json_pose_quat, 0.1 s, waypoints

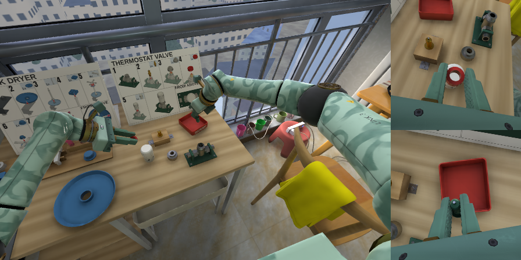R 667 -185 107, 40 23 -89, 50 -87 0, 14. L 574 78 140, 12 -76 -64, -99 -15 0, 25. Camera 149 -24 595, 64 -20 -74, -29 -96 0
{"right": {"position": [0.667, -0.185, 0.107], "rotation": [0.063, -0.939, -0.248, -0.228], "gripper": 0.014}, "left": {"position": [0.574, 0.078, 0.140], "rotation": [0.275, 0.685, -0.592, 0.322], "gripper": 0.025}}

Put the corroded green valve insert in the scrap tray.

{"right": {"position": [0.691, -0.189, 0.088], "rotation": [0.038, -0.954, -0.231, -0.189], "gripper": 0.000}, "left": {"position": [0.574, 0.078, 0.141], "rotation": [0.276, 0.685, -0.592, 0.322], "gripper": 0.000}}
